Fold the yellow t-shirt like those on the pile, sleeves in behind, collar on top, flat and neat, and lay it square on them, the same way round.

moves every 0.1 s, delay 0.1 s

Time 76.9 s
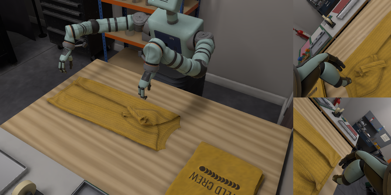C540 R396700542500600500449500414030t513518604i518561605m503561605e419679632 L502681470515596526549470582030t513482605i518439605m503439605e564671505

R511499498 B504491500
R511498498 B504490500
R511498498 B504490500
R512498497 B504489500
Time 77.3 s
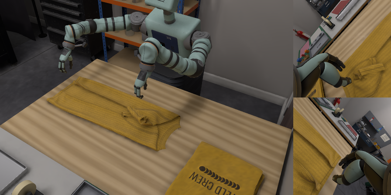C540 R395700542500600500449500414030t513518604i518561605m503561605e415679633 L498681471515596525549470582030t513482605i518439605m503439605e560671506

R513498497 B505489500
R513499497 B505489501
R513499497 B505488501
R514498497 B505487500
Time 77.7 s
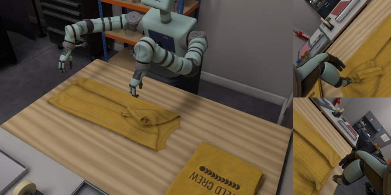C540 R396700542500600500449500414030t513518604i518561605m503561605e410678633 L493681472515596525549470582030t513482605i518439605m503439605e555671507

R513498497 B505487500
R514498497 B505487500
R515498497 B506487500
R515498497 B506487501
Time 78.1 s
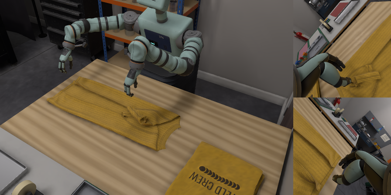C540 R396700542500600500449500414030t513518604i518561605m503561605e405678634 L487680474515596525549471582030t513482605i518439605m503439605e549671509

R515498496 B506486501
R516498496 B506486500
R516499497 B506486500
R516499497 B506485500
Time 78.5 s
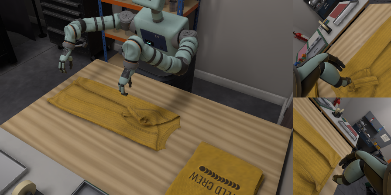C540 R396700542500600500449500414030t513518604i518561605m503561605e399678633 L480681475515596525549470582030t513482605i518439605m503439605e543671510

R517498496 B506485501
R516498496 B506485501
R517498496 B506485500
R517498496 B507484500
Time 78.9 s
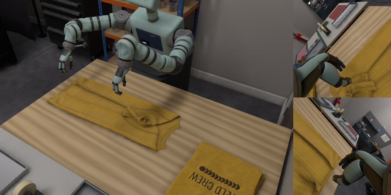C540 R396700541500600500449500414030t513518604i518561605m503561605e392677632 L474681477515596526549470582030t513482605i518439605m503439605e536671512

R517498496 B507484500
R517499496 B507484500
R517499496 B506484501
R517498496 B506484501
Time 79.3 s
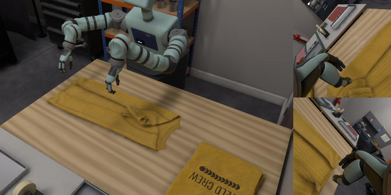C540 R396700541500600500449500414030t513518604i518561605m503561605e386677630 L466681478515596526549470582030t513482605i518439605m503439605e528671514

R518497497 B507484500
R518498496 B507484500
R516499495 B507484501
R517498496 B507484501
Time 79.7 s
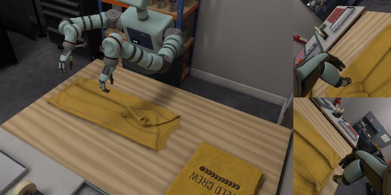C540 R396700541500600500449500414030t513518604i518561605m503561605e380676628 L459681480515596526549470582030t513482605i518439605m503439605e521671516

R518498496 B507484500
R517499497 B506484500
R517498497 B506485500
R517497496 B507485500
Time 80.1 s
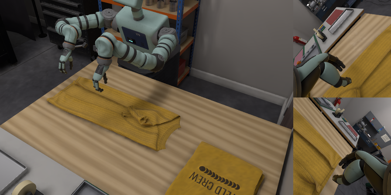C540 R396700541500600500449500414030t513518604i518561605m503561605e375675626 L452681482515596526548470582030t513482605i518439605m503439605e514671517

R517498496 B507484500
R516499496 B506484501
R516498497 B506485501
R517498497 B507485500
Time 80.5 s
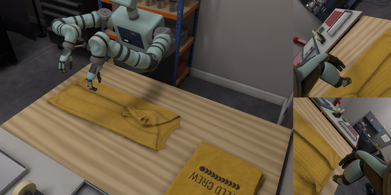C540 R396700541500600500449500414030t513518604i518561605m503561605e370673623 L445681484515596526548470582030t513482605i518439605m503439605e507671519

R516499496 B506485500
R515499496 B506485501
R516498497 B506486501
R516498497 B506486500
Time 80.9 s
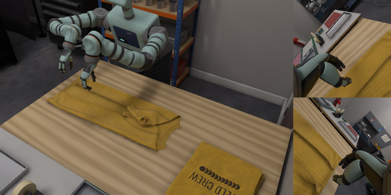C540 R396700541500600500450500414030t513518604i518561605m503561605e365672621 L438681485515596526548470582030t513482605i518439605m503439605e500671521

R515498497 B506486500
R514498498 B506486500
R514499497 B506487500
R514498497 B505487500
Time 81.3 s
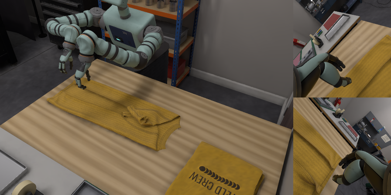C540 R396700541500600500450500414030t513518604i518561605m503561605e362671618 L432681487515596526548470582030t513482605i518439605m503439605e494671523

R514498497 B505488501
R513498498 B505488501
R513498498 B505488500
R512499498 B505489500
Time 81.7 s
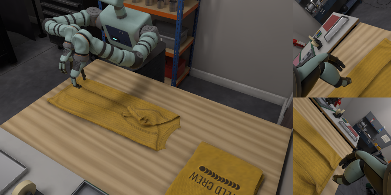C540 R397700540500600500450500413030t513518604i518561605m503561605e359670616 L427681488515596526548471583030t513482605i518439605m503439605e488671524

R511499498 B505489500
R511498498 B504489500
R511498499 B504490501
R511498499 B504491501
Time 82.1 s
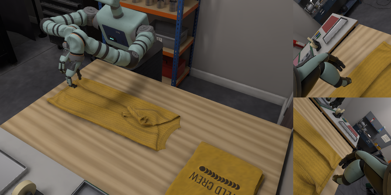C540 R396700540500600500450500414030t513518604i518561605m503561605e357669614 L421681489515596526548470583030t513482605i518439605m503439605e483671525

R510498498 B504491500
R509499498 B504491500
R508499499 B503492500
R508498500 B503493500
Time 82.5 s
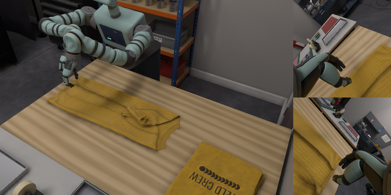C540 R397700540500600500450501413030t513518604i518561605m503561605e355668612 L417681490514596526548470583030t513482605i518439605m503439605e479671526

R508497500 B503493500
R507498499 B503493500
R506499499 B502494500
R506498500 B502495500
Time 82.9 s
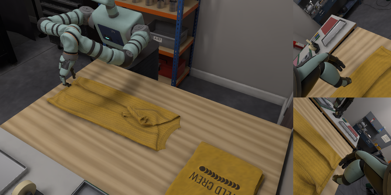C540 R396700540500600500450500413030t513518604i518561605m503561605e354667612 L414681491514596526548471583030t513482605i518439605m503439605e475671527

R506498500 B502495500
R505498500 B502496500
R503499500 B502497500
R503499501 B501497500
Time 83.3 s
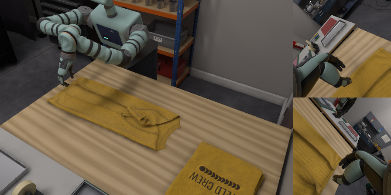C540 R397700540500600500450500413030t513518604i518561605m503561605e353667611 L412681492515596526548471583030t513482605i518439605m503439605e473671528

R503498501 B501497501
hold
R502498501 B501499500
hold
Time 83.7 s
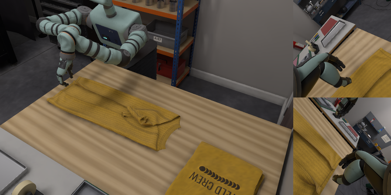C540 R397700540501600500450500413030t513518604i518561605m503561605e353666610 L411681492514596526548471583030t513482605i518439605m503439605e472671528

hold
hold
hold
R502499504500497500500t500495500i500505500m500505500 L498500504500503501500t500504500i500496500m500496500
R503499505500494500500t500494500i500506500m500506500 L494502506500507501500t500506500i500494500m500494500
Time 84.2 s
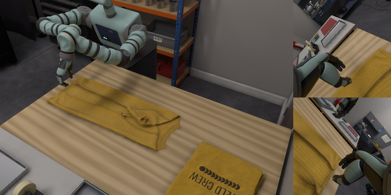C540 R397700540500600500450500413030t513518604i518561605m503561605e353666610 L411681492514596526548470583030t513482605i518439605m503439605e472671528

R503499506500492500500 L492503507499508501500
R504499507500490500500 L492503508499509502500
R504500508500489500500 L491504508499510503500
R505500509500489500500 L490505509500511503500
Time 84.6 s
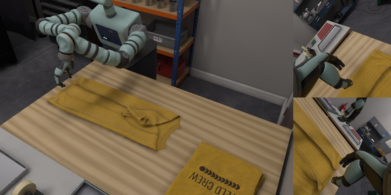C540 R398700542500600500461500408041t513512604i518566605m503567605e351668612 L408683493515596523558472577041t513487605i518434605m503433605e471674528

R505500509500489500500 L490506509500512502500
R505501509500488500500 L489506509499513502500
R505501509500487499500 L488506510499513503500
R506501509500486499500 L488507510499514503500
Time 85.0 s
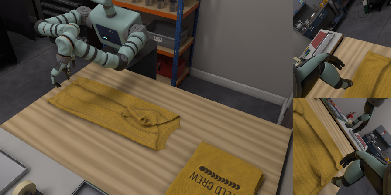C540 R400701546500600500478500403042t513512604i518566605m503567605e348672614 L403686496516597519572475565042t512488605i518433605m503433605e468678529

R506502510500486500500 L488508510499515503500
R506503510500485500500 L488508510500515504500
R506503509500485500500 L488509510500515504500
R506504509500485500500 L488510509499515503500
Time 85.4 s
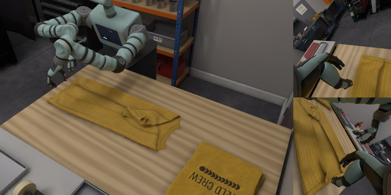C540 R402702549500600500500500400042t513512604i518566605m503567605e345677617 L397690500515598515586480547042t513488605i518433605m503433605e465683530

R506504510500485500500 L488510510499515503500
R505505510500484500500 L488511510499516503500
R506506509500484500500e498521505 L488511510499516504500
R506507508500485500500 L488511509500515504500
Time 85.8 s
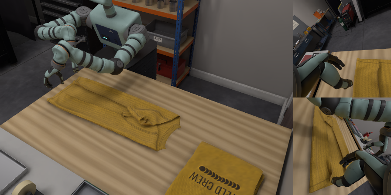C540 R405705553500600500523500403042t513512604i518566605m503567605e343683619 L391695503513599510595484525042t513488605i518433605m503433605e462687532

R505507507500485499500 L490512508500515503500
R505507507500485500500 L491513509499516503500
R505507507500485500500 L491513508499515503500
R504508506500485500500 L492513507499515503500
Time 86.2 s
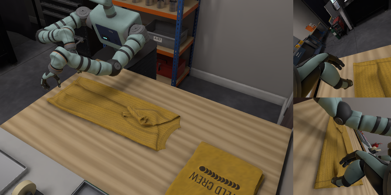C540 R407709556500600500545500411042t513512604i518566605m503567605e343690621 L386701506510599506599490502042t513488605i518433605m503433605e459691534

R503508505500486500500 L493513507499515504500
R503508505500486500500 L494514507499514503500
R503507504500486500500 L495513505499513503500
R503508504500487500500 L496512505500513503500
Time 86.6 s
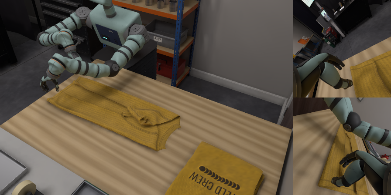C540 R408713558500600500564500423042t513512604i518566605m503567605e343695622 L382708508507600503598494480042t513488605i518433605m503433605e456693537

R503507503500488500500 L497512504500512502500
R502507502500489500500 L498512504499511502500
R502506502500490500500 L499511503499510503500
R501505502500491500500 L500510502499510502500
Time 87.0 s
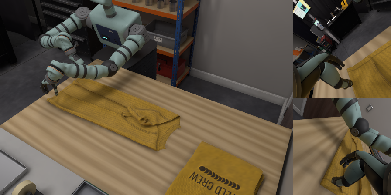C540 R409717559500600500577500437042t513512604i518566605m503567605e344699623 L379715509503600501592498461042t513488605i518433605m503433605e453694538

R501505502500492500500 L500509503500509502500
R501504502500493500500 L501507503500507502500
R501501501500496500500 L501503502499504501500
R501499501
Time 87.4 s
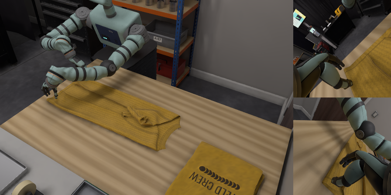C540 R409720560500600500585499447042t513512604i518566605m503567605e345702623 L379719510500600501586500449042t513488605i518433605m503433605e452695539

L502498502
hold
hold
hold
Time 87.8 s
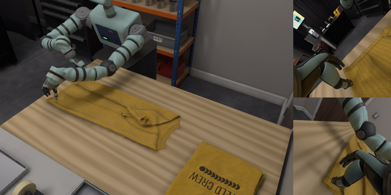C540 R409720560501600500585499448042t513512604i518566605m503567605e345702622 L379720510500600500586500448042t513488605i518433605m503433605e452695540

hold
R500499501 L501498501
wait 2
R500499501 L501499502
R501505500 L501504501
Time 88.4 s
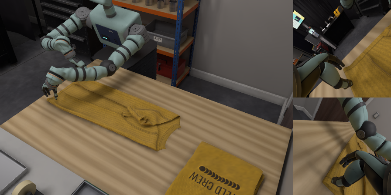C540 R409720560501600500585499448042t513512604i518566605m503567605e345702623 L379720509500600500586500448042t513488605i518433605m503433605e452694540

R503512500 L502510500
R504515500 L502510500
R504514500 L502506500
R503511500 L502504501
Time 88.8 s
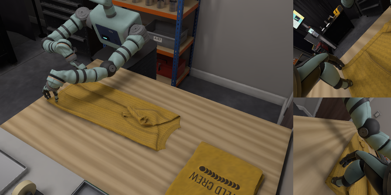C540 R410726559501600500585499448042t513512604i518566605m503567605e346705623 L379724509500600500586500448042t513488605i518433605m503433605e452696540

R501508501 L502504502
R500505501
R500503501
R500502501 L501500501
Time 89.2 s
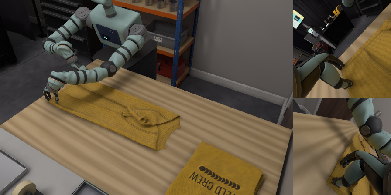C540 R410728559500600500585499448042t512511604i518567605m503567605e347707624 L379726509500600500586500448042t513488605i518433605m503433605e452697540

hold
R500501501 L501499501
L501499502
Rt501501501 L501500502m501500500
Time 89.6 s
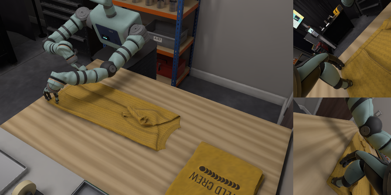C540 R410728559500600500585500448042t512512604i518567605m503567605e347707624 L379726509500600500586500448042t513488605i518433605m503433605e452697540

Ri500499500
L501500501
Rt501501500
R500501500 L501499502
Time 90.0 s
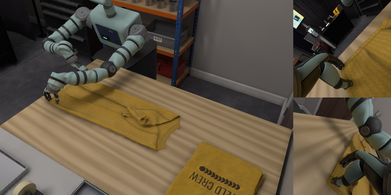C540 R410728559500600500585500448042t512512605i518567605m503567605e347707624 L379727509500600500586500448042t513488605i518433605m504434605e452697540

L501500502
R500501501
L502500501
hold
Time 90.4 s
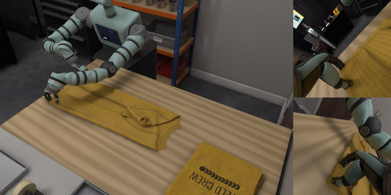C540 R410728559500600500585500448042t513512605i518567605m503567605e347707623 L379728509500600500586500448042t513488605i518433605m504434605e452697540

Rm500500501 L501500501
Lm499500500
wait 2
Lt500500499
Li500500501
Rm500501500
Rt501501499i501499499
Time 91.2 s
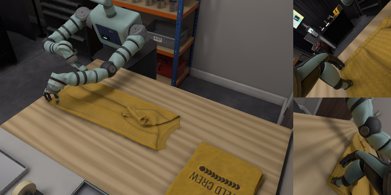C540 R410727559500600500585500448042t513512605i518567605m503566606e347707624 L379728509500600500586500448042t513488604i518433605m503434605e452697540

hold
hold
Rt501501500i500499500m500501499 Lt500500501
R500502501 L502501502
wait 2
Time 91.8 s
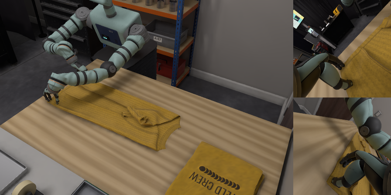C540 R410728559500600500585499448042t513512604i518567605m503567605e347707624 L379728509499600500586500448042t513488604i518434606m503434605e452698540

Rt501501501i500498501 L501501501i500500499
Rm501500501
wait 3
R501502500t501504500i500496500m499497500 Lt500497499i500503500m500503500
R502501500t500505500i500494500m499495500 L502501500t500495499i500504500m500505500
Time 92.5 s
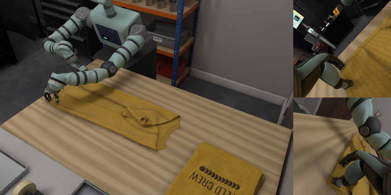C540 R410728559500600500585500448042t512512605i518566606m504567605e347707624 L379728509500600500586500448042t512488605i518434605m503434605e452698540

R502501499i500494500 L504501500t500495500
R502502499i500493500m500495500 L504501499t500496500i500504500m500505500
R503502499t500505500i500493500m500495500 L504501499t500496500i500504500m500505500
R503501499i500493499m500495500 L504501499t500496500m500505500
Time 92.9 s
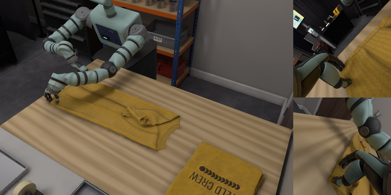C540 R411728559500600500585500448034t512514605i518560606m503561605e347707623 L379728508500600500586500448033t512483604i518437605m503440605e452698540

R502502499t501505500i500492499m500495500 L504502499i500504500m500505500
R502502499t501506499i500493499m500495500 L505502499t500496500m500505500
R503502499t501506500i500494500m500495500 L505502499i500504500m500505500
R503502498t500506500i500495500m500495500 L504502499t500497500m500505500
